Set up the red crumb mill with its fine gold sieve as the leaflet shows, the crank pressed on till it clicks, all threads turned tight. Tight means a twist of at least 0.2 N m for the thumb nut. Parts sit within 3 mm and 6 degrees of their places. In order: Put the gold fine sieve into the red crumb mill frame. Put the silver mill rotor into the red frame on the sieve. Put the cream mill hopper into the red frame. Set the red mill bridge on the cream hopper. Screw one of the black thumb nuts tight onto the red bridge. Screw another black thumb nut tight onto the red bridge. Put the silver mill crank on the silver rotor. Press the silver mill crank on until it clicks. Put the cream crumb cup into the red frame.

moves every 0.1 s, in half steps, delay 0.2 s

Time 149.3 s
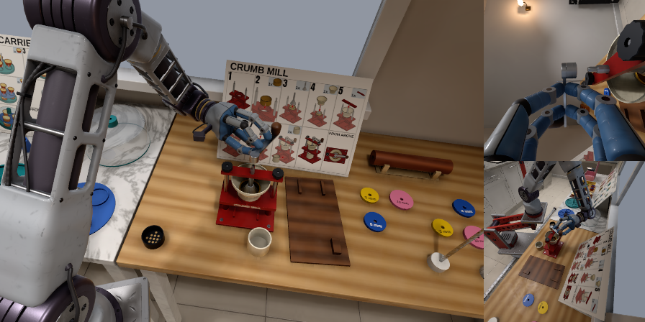C550 R519621367580500440500600499000t519494646i518507646m482507645r482494645e452546350

hold
hold
R500502500
R500506500500498500500
R500510500
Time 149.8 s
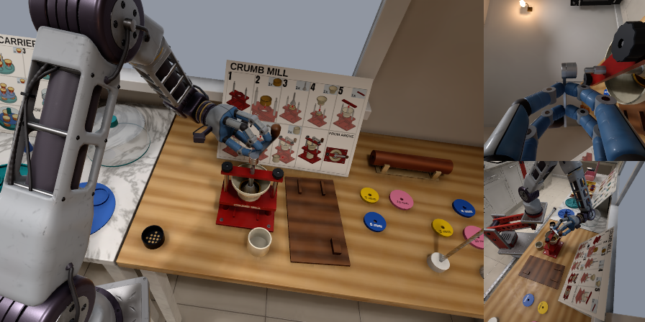C550 R519621367580500440500600499000t519494646i518507646m482507645r482494645e452547350

R500510500
R500510500
R500510500
R500510500
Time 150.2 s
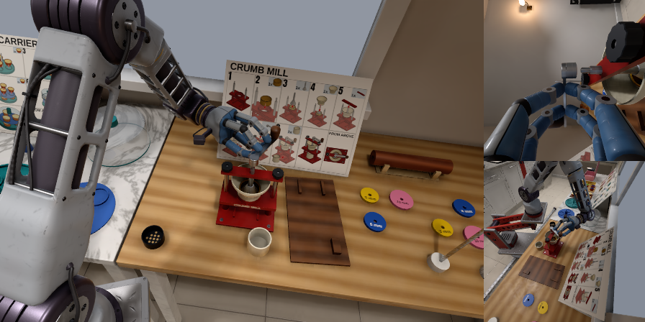C550 R519623367580500440500600499000t519494646i518507646m482507645r482494645e452548351

R500510500
R500510500
R500510500
R500510500
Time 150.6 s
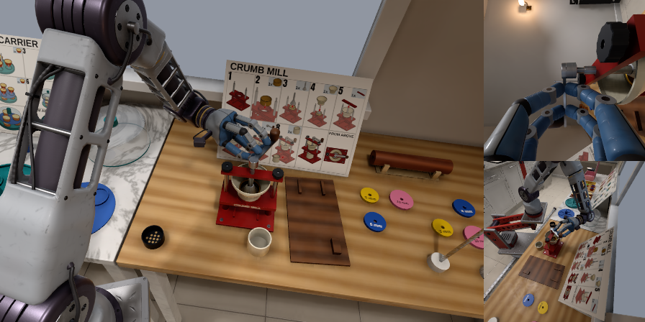C550 R519625367580500440500600499000t519494646i518507646m482507645r482494645e453548352

R500510500
hold
R500504500
hold
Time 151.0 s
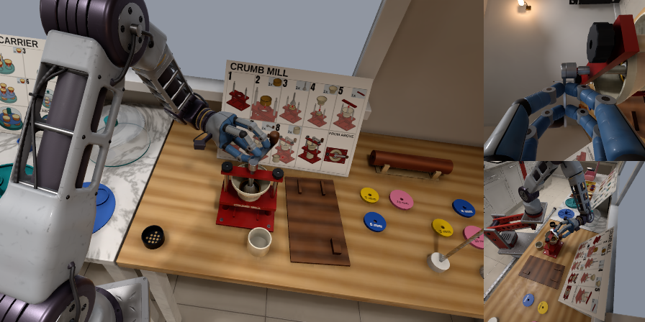C550 R519627367580499440500600499000t519494646i518507646m482507645r482494645e453550353

R500500500
hold
hold
Ri500452457r500543464
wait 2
Rt500527482i500457466m500460470r500538472
Rt500493499i500496498m500501500r500500498
Rt500482499i500504500m500504500r500490500
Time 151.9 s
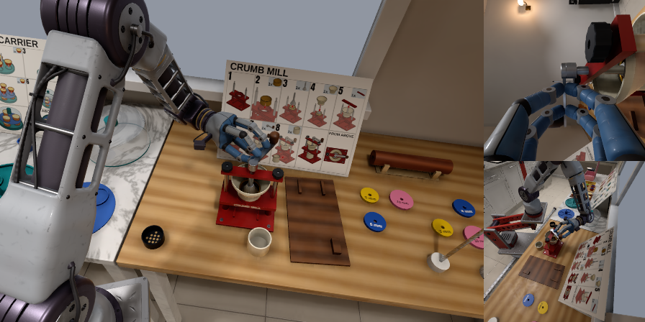C550 R519627367580500440500600499000t519494646i518507646m482507645r482494645e453550353

Rt500484498i500506500m500505500r500491499
Rt500482499i500509501r500489499
Rt500499502i500502501m500501500r500493502
Rt500507502i500498500m500496499r500498502
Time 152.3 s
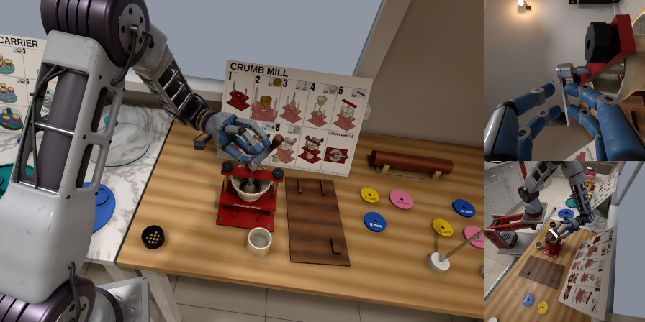C550 R519627367580500440500600499020t519476644i518512646m482512646r482485644e453550353

Rt500511502i500496500m500492499r500502502
Ri500497500m500489498
Rt500503500i500498500m500488498
hold
